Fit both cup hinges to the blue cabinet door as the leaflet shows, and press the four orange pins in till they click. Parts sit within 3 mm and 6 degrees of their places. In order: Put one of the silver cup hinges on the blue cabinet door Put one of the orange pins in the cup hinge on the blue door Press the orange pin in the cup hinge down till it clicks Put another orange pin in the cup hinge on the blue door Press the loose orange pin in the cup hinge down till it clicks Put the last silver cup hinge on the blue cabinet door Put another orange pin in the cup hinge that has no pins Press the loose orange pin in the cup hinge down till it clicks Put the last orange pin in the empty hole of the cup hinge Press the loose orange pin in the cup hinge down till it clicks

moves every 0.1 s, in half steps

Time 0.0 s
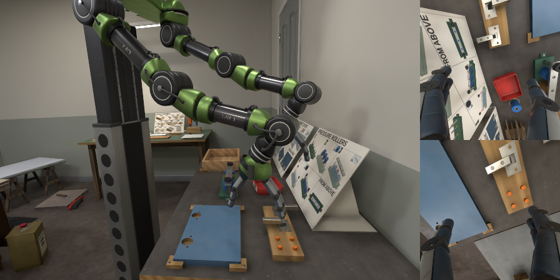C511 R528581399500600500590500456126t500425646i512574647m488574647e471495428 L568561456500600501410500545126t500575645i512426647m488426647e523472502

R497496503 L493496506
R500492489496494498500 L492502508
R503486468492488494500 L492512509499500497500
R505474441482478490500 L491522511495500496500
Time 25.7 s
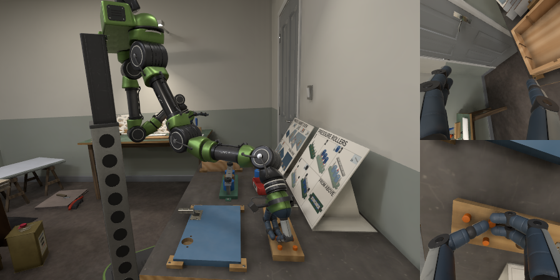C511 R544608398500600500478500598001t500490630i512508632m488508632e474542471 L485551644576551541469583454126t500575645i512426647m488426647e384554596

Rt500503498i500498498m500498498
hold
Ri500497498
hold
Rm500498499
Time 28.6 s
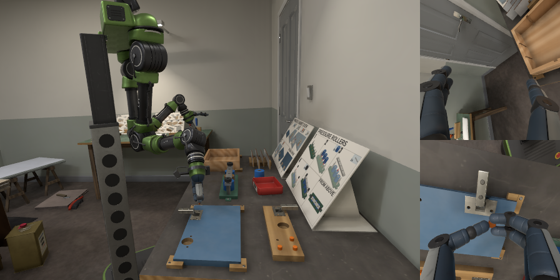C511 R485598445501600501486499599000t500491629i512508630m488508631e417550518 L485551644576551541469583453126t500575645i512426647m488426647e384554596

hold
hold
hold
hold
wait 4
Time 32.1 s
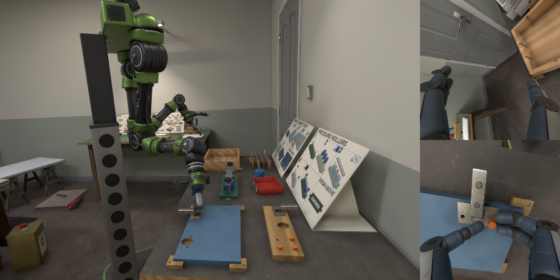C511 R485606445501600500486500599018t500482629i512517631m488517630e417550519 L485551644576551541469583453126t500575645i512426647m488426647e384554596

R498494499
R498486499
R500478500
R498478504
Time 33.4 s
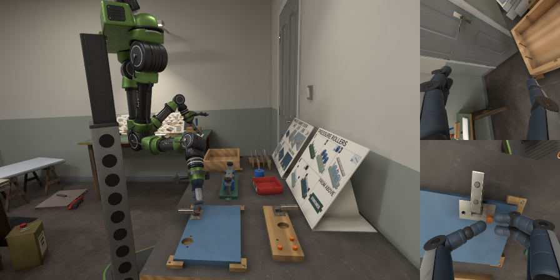C511 R484602446501600500486500599010t500486629i512513631m488513630e416550519 L485551644576551541469583454126t500575645i512426647m488426647e384554596

Rt500505500i500495500m500495500
Rt500505500i500495500m500495500
Rt500505500i500495500m500495500
Rt500504500i500495500m500495500
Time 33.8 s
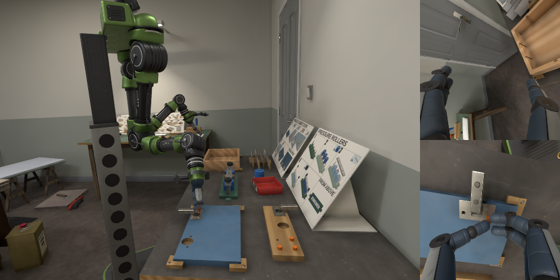C511 R484602446501600500486500599000t500491629i512508631m488508631e416550519 L485551644576551541469583453126t500575645i512426647m488426647e384554596

R498500499t500504497i500497498m500497498
R497506501t500510493i500492495m500492495
R497512501t500515488i500488492m500488492
R497516501t500515489i500488493m500488493
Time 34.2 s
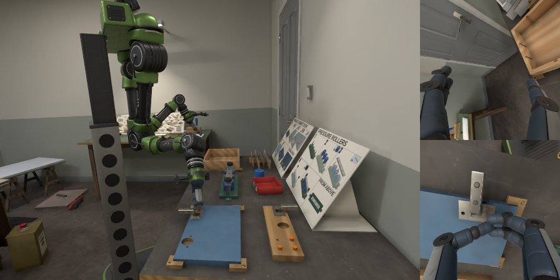C511 R484603446501600500486500599000t500498626i512503628m488503628e416550519 L485551644576551541469583453126t500575645i512426647m488426647e384554596

R498516499
R498518499t500509494i500492496m500492496
R499518497t500507496i500493497m500493497
R499520497t500505497i500494497m500494497
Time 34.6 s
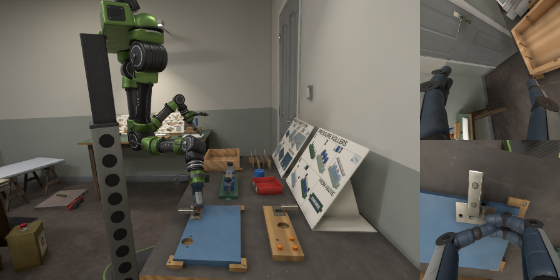C511 R484605446501600500486500599000t500501624i512502628m488502628e416550519 L485551644576551541469583453126t500575645i512426647m488426647e384554596

R500524496
R500528496i500493497m500493497
R500532496t500508495i500491495m500491495
R499534497t500509495i500490495m500490495
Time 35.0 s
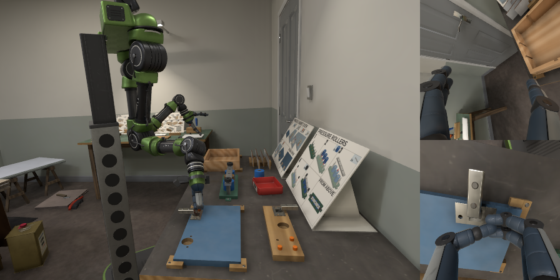C511 R485607446501600499486501599000t500501623i512502627m488502627e416550519 L485551645576551540469583453126t500575645i512426647m488426647e384554596

R498530499
hold
hold
hold
R497520501
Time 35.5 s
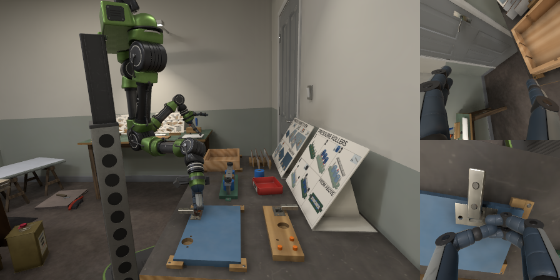C511 R485607445501600499486501599000t500502622i512502626m488502626e416550519 L485551645576551540469583453126t500575645i512426647m488426647e384554596

R497510501
R498500499501502503500
R501488498501504503500t500508496m500491496
R512472488502508501500t500501499i500498498m500498498
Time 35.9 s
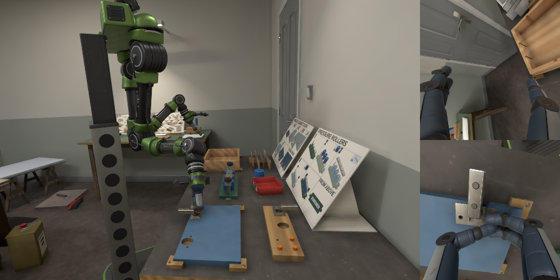C511 R485606445500600500487500599000t500502624i512501628m488501628e416550519 L485551644576551541469583453126t500575645i512426647m488426647e384554596

R527458472502512501500t500486504i500511502m500511502
R547452451504520500500t500480505i500519502m500516502
R566454432504524500500t500477506m500520503
R580462419504528500500t500484503i500514502
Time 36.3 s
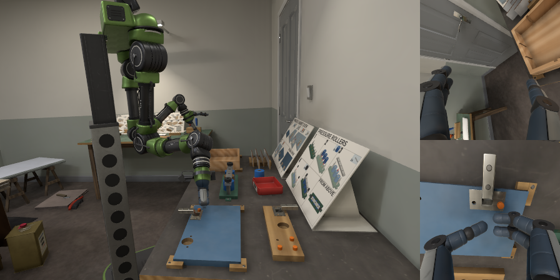C511 R491599439501600502497498600014t500484628i512516630m488515630e425553511 L485551644576551541469583453126t500575645i512426647m488426647e384554596

R588470411504530500500
R592478407504532502500
R593482405502532501500
R593486405500532500500
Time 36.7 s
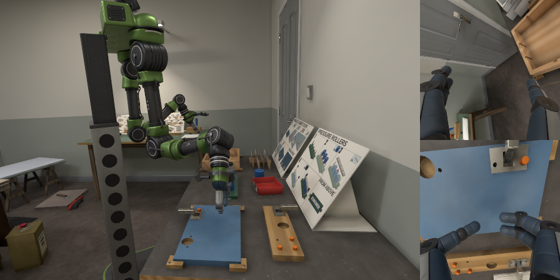C511 R507596424501600504515496599030t500476629i512523631m488523631e445554494 L485551644576551541469583454126t500575645i512426647m488426647e384554596

R592488407500530500500
R592492407499530502500
R594496407497530501500
R593500409496532500500
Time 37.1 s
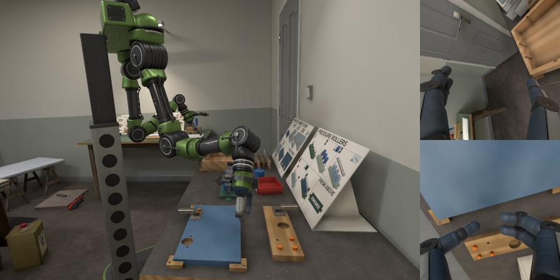C511 R523595408500600504532496595030t500476629i512523631m488523631e463548478 L485551644576551541469583454126t500575645i512426647m488426647e384554596

R591504410496530500500
R580508419494528499500
R569512430494524499500
R551518448496520500500
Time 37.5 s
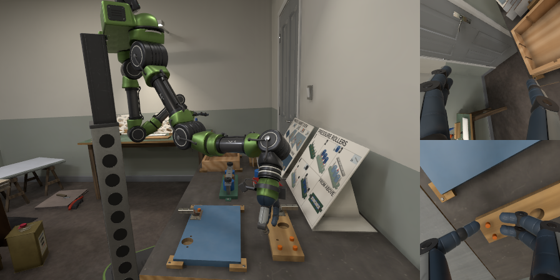C511 R537596393500600502548498588030t500476629i512523631m488523631e480537464 L485551644576551541469583454126t500575645i512426647m488426647e384554596

R535518465496514500500
R517514481
R507506494498504499500
hold
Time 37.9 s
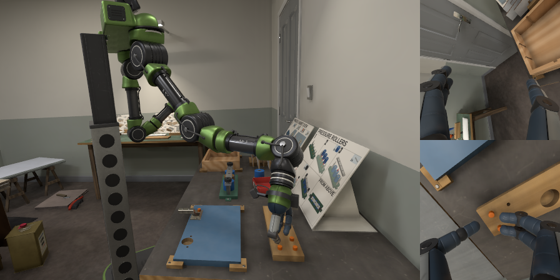C511 R542599388500600500553500585030t500476629i512523631m488523631e486530459 L485551644576551541469583454126t500575645i512426647m488426647e384554596

R497498501
hold
hold
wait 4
R497512503t500505500i500495500m500495500
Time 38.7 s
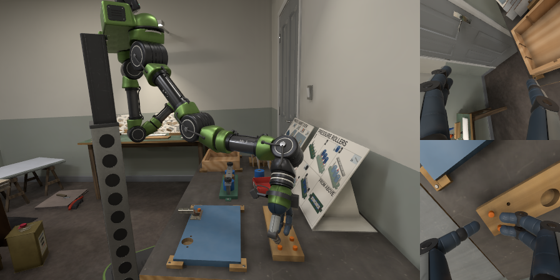C511 R542599388500600500553500585030t500476629i512523631m488523631e486530459 L485551644576551541469583454126t500575645i512426647m488426647e384554596

R497526503
R497534503t500501500i500499500m500499500
R497534501t500503499i500497499m500497499
R497528501t500501499i500499499m500499499
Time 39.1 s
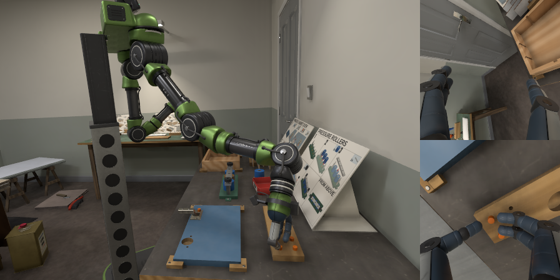C511 R542605389500600500553500585021t500480629i512519630m488519630e487529458 L485551644576551541469583454126t500575645i512426647m488426647e384554596

R497522501t500504499i500497499m500497499
R497516501t500503499
hold
Rt500498501i500501501m500501501
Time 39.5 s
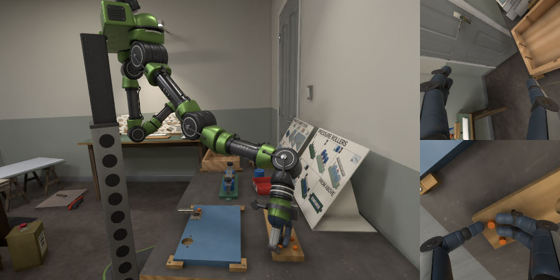C511 R542608389500600500553500585016t500483628i512517630m488517630e488528458 L485551644576551541469583454126t500575645i512426647m488426647e384554596

R497500501
hold
Rt500504501i500495500m500495500
Rt500504501m500495500
Ri500495500m500495500
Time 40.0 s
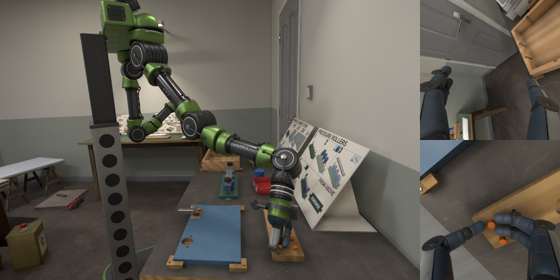C511 R542608389500600500553500585012t500485629i512514631m488514631e488528457 L485551644576551541469583454126t500575645i512426647m488426647e384554596

Rt500504501i500495500m500495500
Rt500504501i500495500m500495500
Rt500504501i500495500m500495500
Rt500505500i500495500m500495500
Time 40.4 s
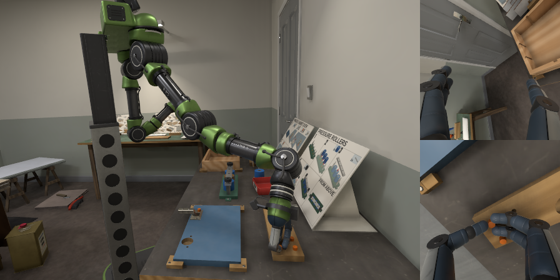C511 R542608389500600500553500585003t500489629i512509631m488509631e488528457 L485551644576551541469583454126t500575645i512426647m488426647e384554596

Rt500499500i500495500m500499500
Rt500501499i500499499m500499499
Rt500503498i500499498m500498498
hold
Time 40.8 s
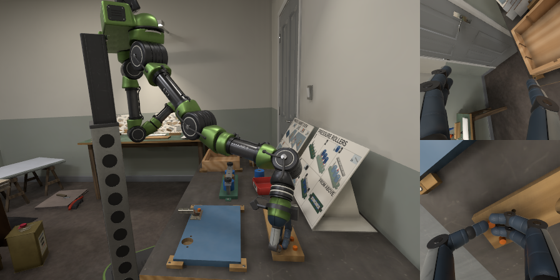C511 R542608389500600500553500585001t500490629i512507630m488508631e488528457 L485551644576551541469583454126t500575645i512426647m488426647e384554596

Rm500497499
Ri500498499
hold
R497498501
R497490501
R497480501
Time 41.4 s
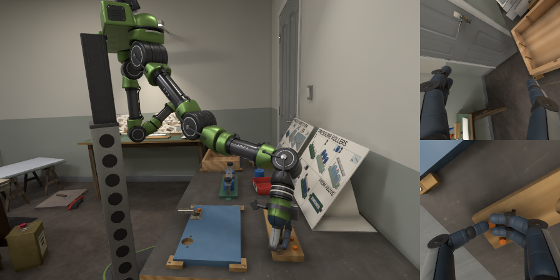C511 R542608389500600500553500585001t500490629i512507630m488508631e488528458 L485551644576551541469583454126t500575645i512426647m488426647e384554596

R497470501
R494464504
R481458514500502500500
R466454524500506500500
